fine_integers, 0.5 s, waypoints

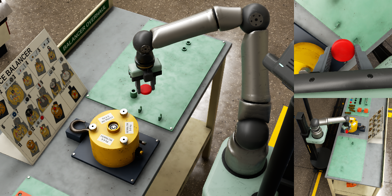R 453 -28 1089, 0 0 -100, -72 -69 0, 44. Camera -28 951 2236, 29 -60 -74, -91 -42 -1
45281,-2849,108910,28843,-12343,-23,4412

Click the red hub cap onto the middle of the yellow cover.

47657,11287,111658,28892,-12330,-20,3425
